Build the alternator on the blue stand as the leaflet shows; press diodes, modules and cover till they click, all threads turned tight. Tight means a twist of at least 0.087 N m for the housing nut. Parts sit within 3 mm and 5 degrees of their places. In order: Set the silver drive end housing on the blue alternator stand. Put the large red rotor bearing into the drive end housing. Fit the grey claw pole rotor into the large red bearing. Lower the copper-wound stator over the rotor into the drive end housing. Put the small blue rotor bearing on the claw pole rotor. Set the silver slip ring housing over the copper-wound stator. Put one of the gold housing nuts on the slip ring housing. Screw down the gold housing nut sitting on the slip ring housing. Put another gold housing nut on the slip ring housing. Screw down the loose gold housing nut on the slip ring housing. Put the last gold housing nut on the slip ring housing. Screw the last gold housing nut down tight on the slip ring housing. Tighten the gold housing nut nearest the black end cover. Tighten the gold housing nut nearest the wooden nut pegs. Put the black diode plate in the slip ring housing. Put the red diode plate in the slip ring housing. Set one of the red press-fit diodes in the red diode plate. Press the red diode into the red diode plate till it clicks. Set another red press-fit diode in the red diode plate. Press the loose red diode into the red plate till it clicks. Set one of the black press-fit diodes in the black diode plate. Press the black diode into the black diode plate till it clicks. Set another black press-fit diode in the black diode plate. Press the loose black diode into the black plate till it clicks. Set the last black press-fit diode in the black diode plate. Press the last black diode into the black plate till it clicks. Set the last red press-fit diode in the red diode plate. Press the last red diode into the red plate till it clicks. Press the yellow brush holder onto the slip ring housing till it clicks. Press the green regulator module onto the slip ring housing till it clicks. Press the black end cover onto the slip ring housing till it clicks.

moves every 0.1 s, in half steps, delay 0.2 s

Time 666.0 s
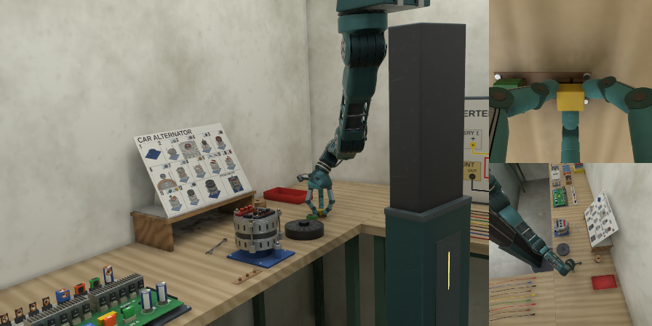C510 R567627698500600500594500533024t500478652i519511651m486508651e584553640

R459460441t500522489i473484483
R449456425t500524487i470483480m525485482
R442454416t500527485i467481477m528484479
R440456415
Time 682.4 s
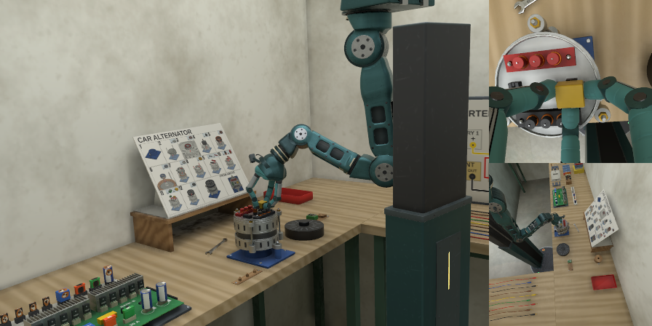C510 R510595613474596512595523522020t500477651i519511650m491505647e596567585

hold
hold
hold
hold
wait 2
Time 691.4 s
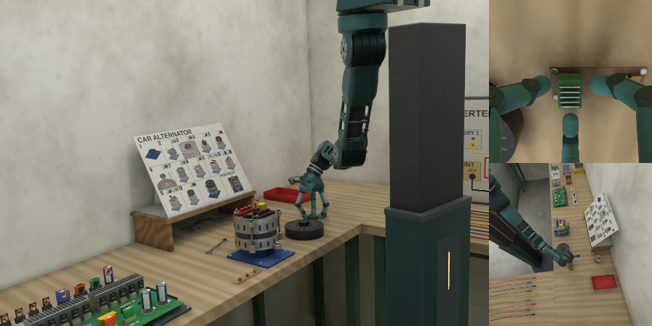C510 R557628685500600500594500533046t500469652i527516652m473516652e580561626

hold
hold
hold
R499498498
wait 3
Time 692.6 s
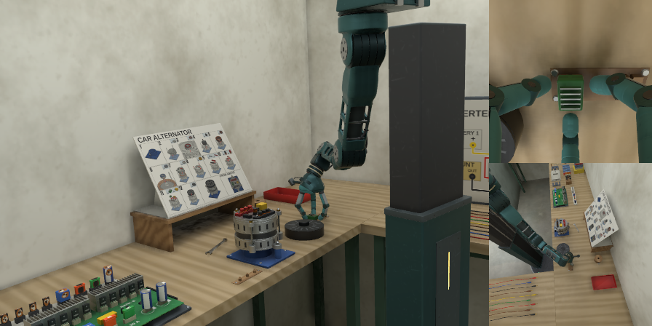C510 R557628685500600500594500533046t500469652i527516652m473516652e580561625

Rt500505500i497498500m504497500
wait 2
Rt500505500i497498500m505497500
Ri497498500
Rt500504500i497498500m504497500
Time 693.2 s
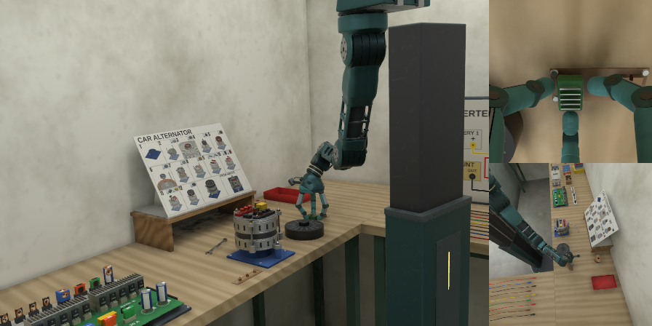C510 R557628685500600500594499533038t500473652i524514652m477513652e580561625

Rt500505500i497498500m505497500
Ri497498500m505497500
Rt500499500i496498501m500500499
Rt500506497i494497497m508496496
Rt500517492i481489489m521488487
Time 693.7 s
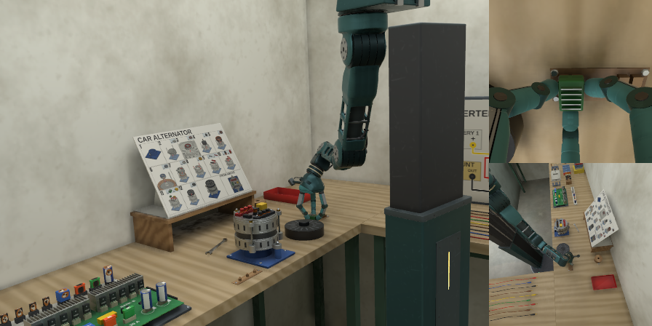C510 R557628685500600500594500533029t500478653i521512652m481511654e580561625

Rt500522489i476486484m527485483
R500492500i477487486m525486485
R500478500t500520490
R492464486m523486486
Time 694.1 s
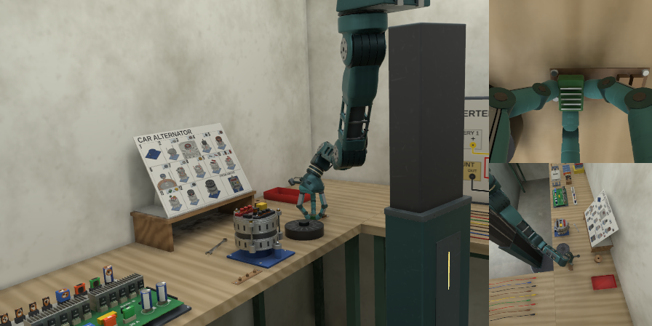C510 R557628685500600500594500533025t500480652i519511651m484510651e580561625

R475456461
R457450439
R446444423t500522488i475485484m526485483
R440442415t500525486i472483481m529483480
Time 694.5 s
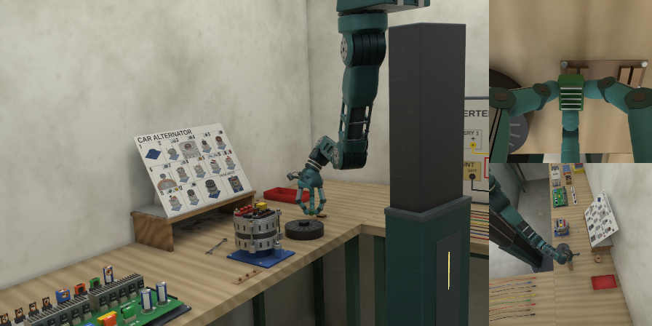C510 R554620680500600501594499533024t500480652i519511651m484509651e579564618

R440444415t500527485i469481478m531481477
R440446415
R440448415
R439450413i469481478
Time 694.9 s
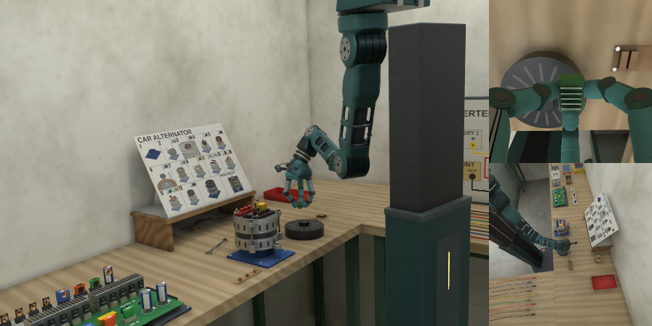C510 R541607661501600501594499533024t500480652i519511651m484509651e578567605

R437450413
R437452412
R437454412
R437458412
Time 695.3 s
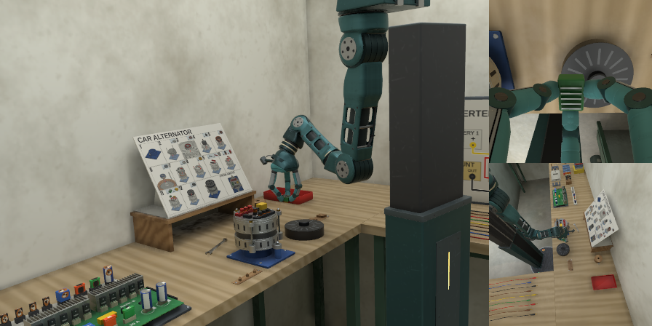C510 R527596642501600501594499533024t500480652i519511651m484509651e578568599

R435460412
R434466408
R433472406i469481478m530482478
R436488408i469481478m530482478
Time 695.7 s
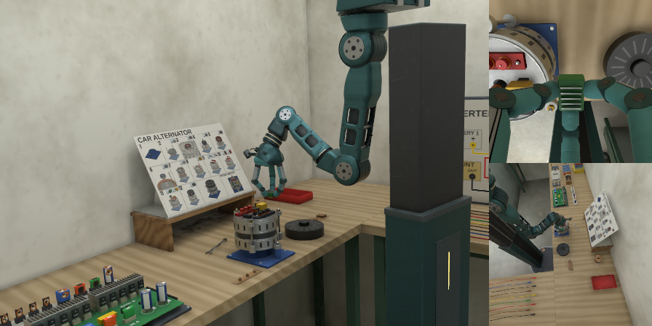C510 R514587622501600501594499533024t500480652i519511651m484509651e573568597

R440508417i469481478m530482478
R456526437i469481478m530482478
R477536467i469481478m530482478
R493532489i469480478m530482478
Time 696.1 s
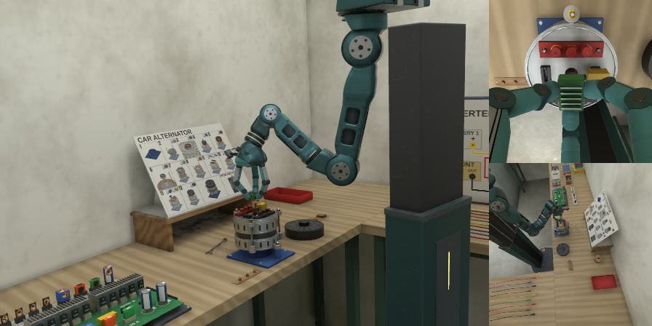C510 R500586603501600501594499533024t500480652i519511651m484509651e568567594

R499514498t500525486i472482480m528483481
Rt500519490i478485486m521487487
Ri478485486m521486487
Ri478485486m521486487
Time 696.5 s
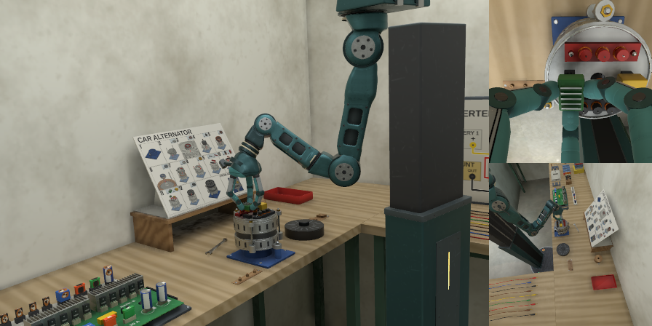C510 R498591600500600500594499533024t500480652i519511651m484509651e570567593

R500502500499500502500i478485486m521486487
R499506498499502504500i478485486m521486487
R499508498i478485486m521486487
R499508498501500502500i478485486m521486487
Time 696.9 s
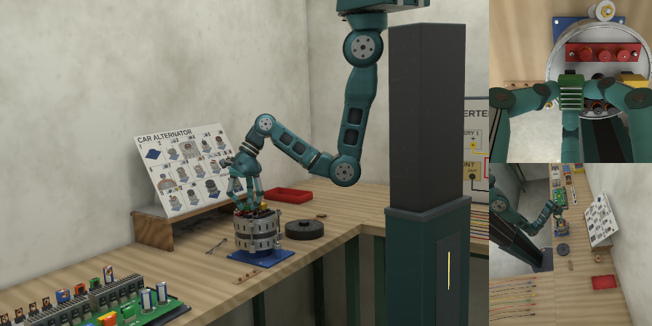C510 R498592600499600500594501533024t500480652i519511651m484509652e571567593

R500508500t500520490i479485486m521486487
R500504500i479484486m521486487
Ri479484486m521486487
Ri478484486m521486487
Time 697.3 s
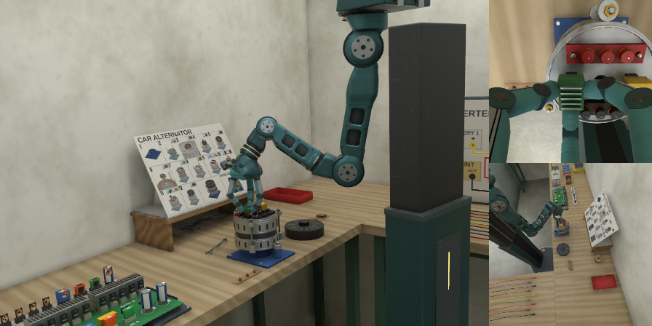C510 R498593600498600500595502533024t500480652i519511651m484509652e573568593

Ri479484486m521486487
Ri479484486m521486487
Ri479484486m521486487
R500502500i479484486m521486487
R500506500i479484486m521486487
R498510501i479484486m521486487
R496514501i479484486m521486487
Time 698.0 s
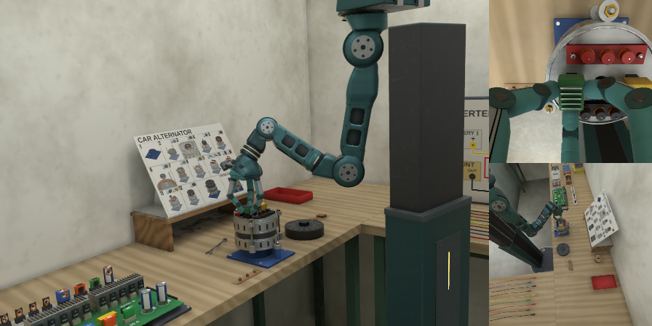C510 R498594600498600500595502533024t500480652i519511651m484509652e573568593

R492520502t500522488i476482483m524484484
R490526503t500525486i473481481m527482481
R488526503t500526485i469482479m533481475
hold
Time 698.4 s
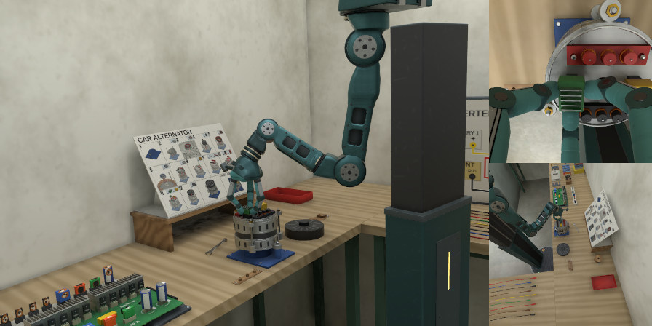C510 R498595600497600500595503532024t500480651i519511650m484509651e573568593

hold
hold
R488526508
R488528508
R488532508
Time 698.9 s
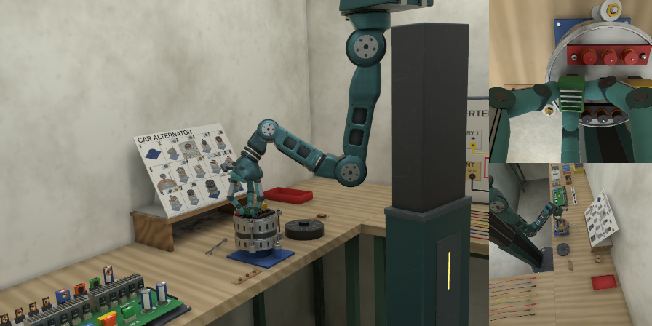C510 R498595600497600500595503532023t500481651i519511650m484509651e573568593

R488536508
R486536508
hold
hold
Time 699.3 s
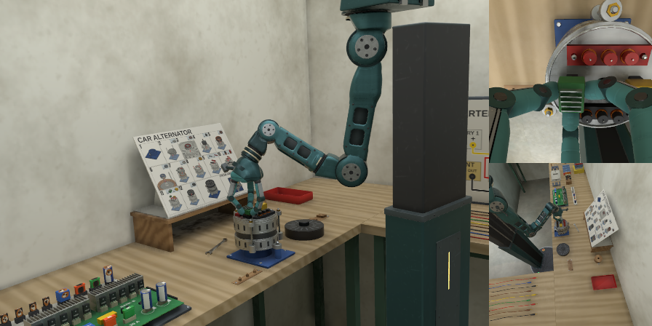C510 R498595600496600500595504532023t500481651i519511649m484509651e573568593

R486534510492500494500
R485532512486500493500
R485532512483500492500
R485530512486500493500
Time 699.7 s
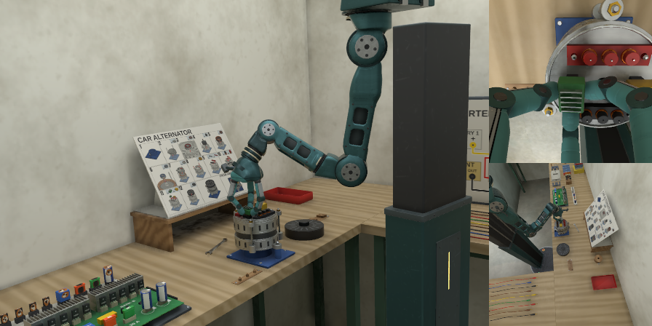C510 R498595600497600496595504532023t500481651i519511649m484509651e572568593

R485530512490500494500
hold
hold
R489524507
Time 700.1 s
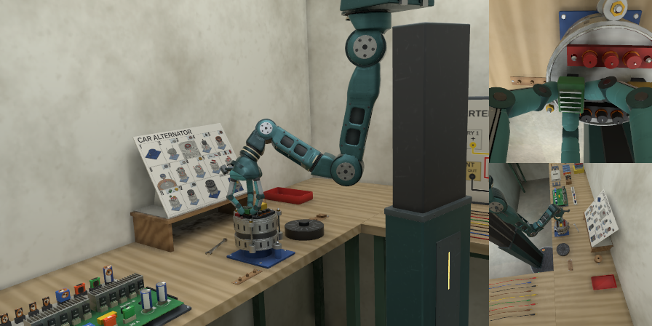C510 R498595600499599489595505532023t500481651i518511649m484509651e570567595

R493514504
R497508503
R498500501
R500496500
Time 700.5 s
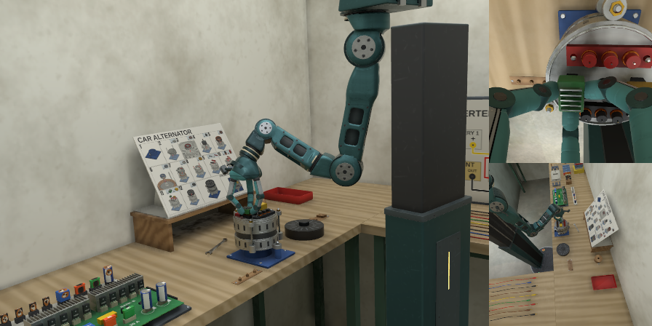C510 R498595600500599489595503532023t500480651i519511650m484509651e571567595

R500492500m531482476
R499494498
Rt500521490i474485485m525485484
Rt500519491i477487487m522487486
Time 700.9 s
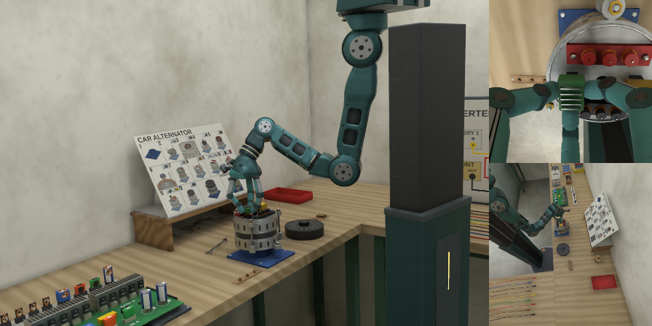C510 R498594600500599489595503532023t500480651i519511650m485509651e570567595

R502502499
hold
hold
hold
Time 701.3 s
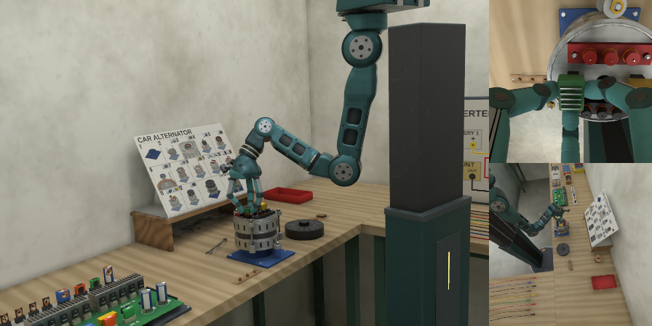C510 R498594600500599489595503532024t500480651i519511651m485509651e571567594

R500500500504500501500
R499500498509500502500
R499500498509500502500
R499500498509500502500
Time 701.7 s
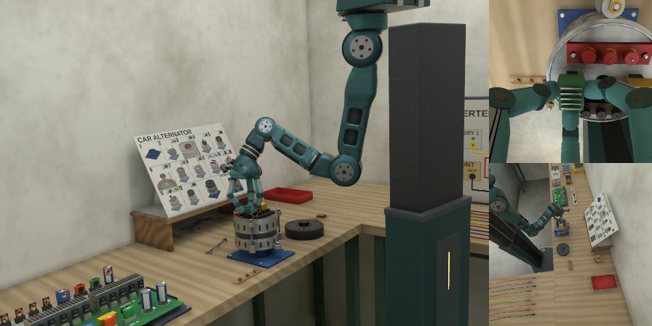C510 R498594600500600492595503532024t500480651i519511651m485509651e571567594

hold
R500500500
hold
hold
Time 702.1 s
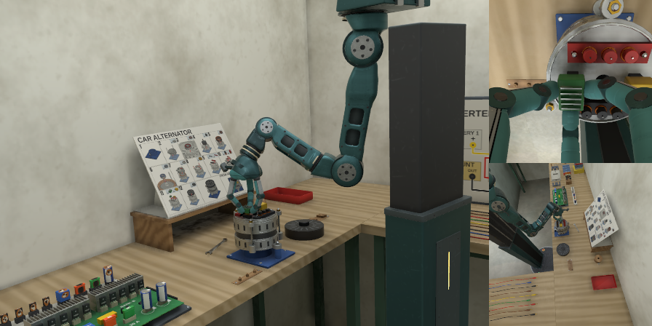C510 R498594600499600496595502532024t500480651i519511651m485509651e572568593

R500502500
hold
R500504500
R500506500
R500508500
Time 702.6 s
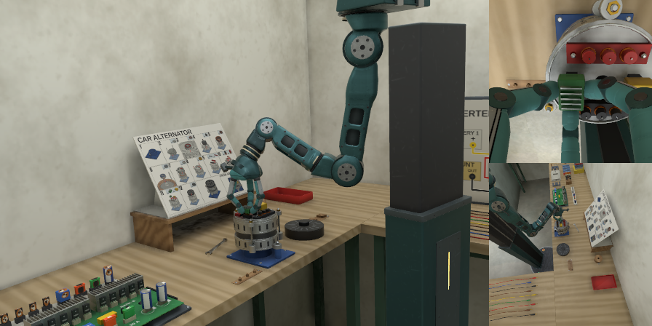C510 R498594600499600496595502532024t500480651i519511651m485509651e572568593

R498508501t500522489i474484483m525486484
R498510501t500524487i471482480m528484481
R496512501t500527485i468481477m531482478
R496512501i468481477
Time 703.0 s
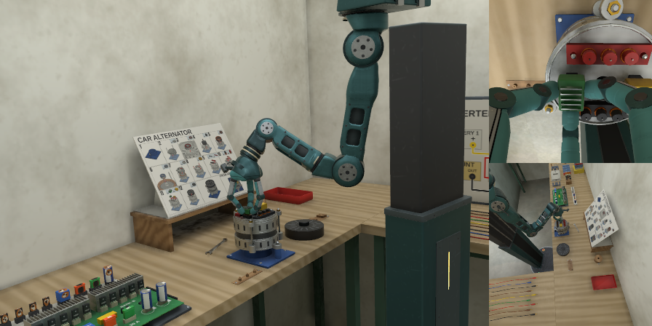C510 R498595600499600496595503532023t500480651i519511650m485509651e572568593

Ri469481477m530483478
Ri468481477
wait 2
R495514504498500499500
R493520504496500499500
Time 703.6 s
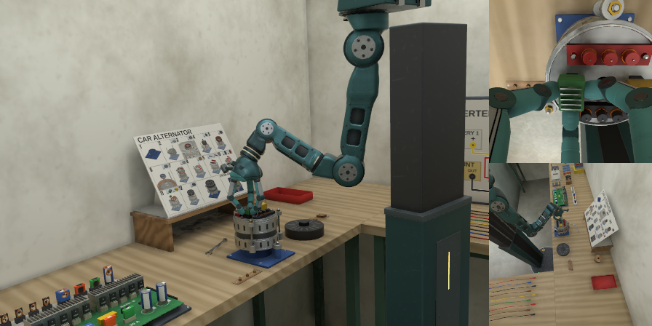C510 R498595600499600496595503532023t500480651i519511650m485509651e572568593

R491522505494500500500
R491522506i469482480m531482477
R489520505498500499500
hold
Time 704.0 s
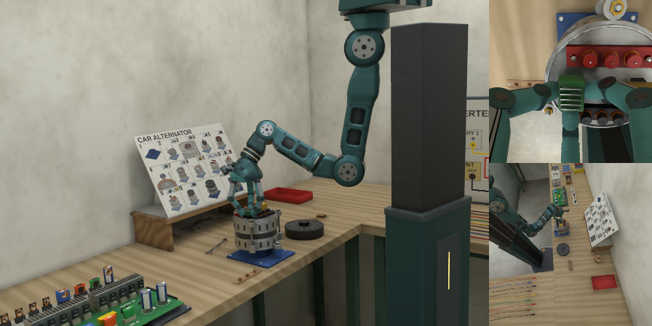C510 R498596600499600492595504532023t500480651i519511650m485509651e572568594

hold
R489518505
R489520505
R487524506
hold
R487524506
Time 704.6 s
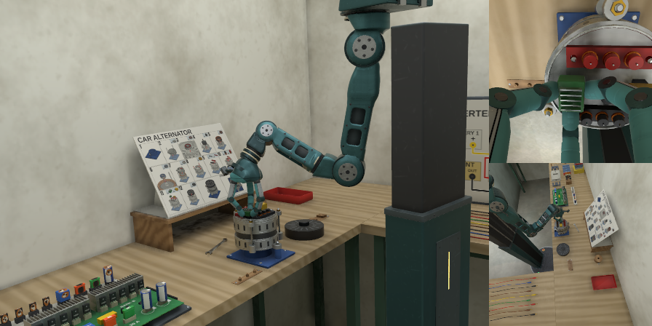C510 R498597600499600492595504532023t500481651i519511650m485509651e572567594

hold
R489516505
R493510504
R496502501
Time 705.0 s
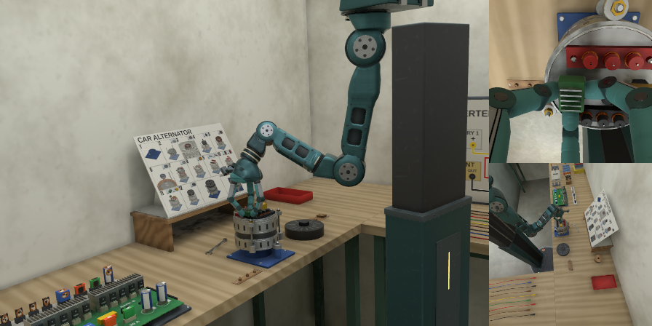C510 R498596600499600492595504532023t500481651i519511650m485509651e572568594

R500496500
hold
hold
hold
